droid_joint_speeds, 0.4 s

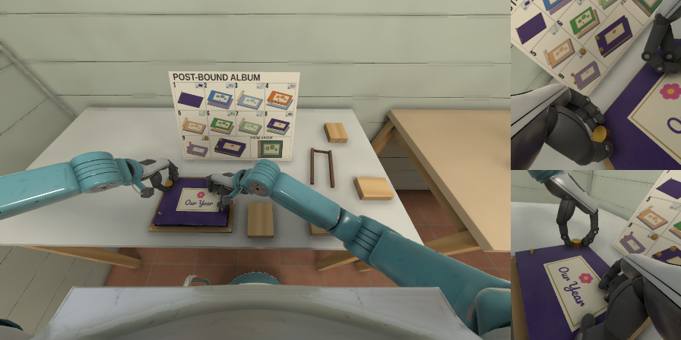R joints 37 8 -59 101 35 -62 40, 378 133 865, -29 41 -86, 82 58 0, 29, tips 16 16 107, 16 77 107, 7 44 74. L joints 59 73 -77 126 38 -53 55, 430 284 883, -2 0 -100, -98 20 2, 28, tips 15 -25 124, 24 -68 125, 6 -69 125. Torso joints 317. Base. Head 0 54. Camera 137 0 1362, 58 0 -81, 0 -100 0

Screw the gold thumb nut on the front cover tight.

[0.00, 0.00, 0.00, 0.00, -0.01, 0.00, 0.00, 0.70, 0.000, 0.000, 0.000, 0.000, 0.000, 0.000, 0.000, 0.000, 0.000, -0.20, -0.39, 0.23, 0.12, -0.40, -1.19, 1.22, 0.70, 0.000, 0.000, 0.000, 0.000, 0.000, 0.000, 0.000, 0.000, 0.000, 0.000, 0.000, 0.000, 0.000, 0.00, 0.00]
